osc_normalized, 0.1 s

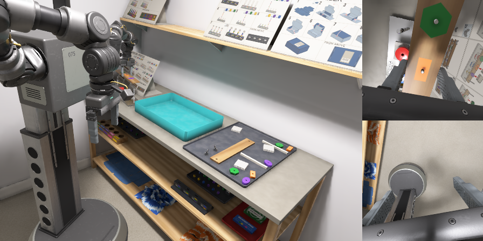R 421 -258 348, 0 0 -100, 13 -99 0, 110. L -192 825 144, -1 0 -100, 57 82 0, 57. Base. Camera 852 -815 733, -29 85 -44, 93 37 9

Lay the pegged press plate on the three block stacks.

[0.000, 0.000, 0.000, 0.000, 0.000, 0.000, -1.00, 0.048, -0.099, 0.002, 0.000, 0.000, 0.000, 0.10, 0.000, 0.000, 0.000]
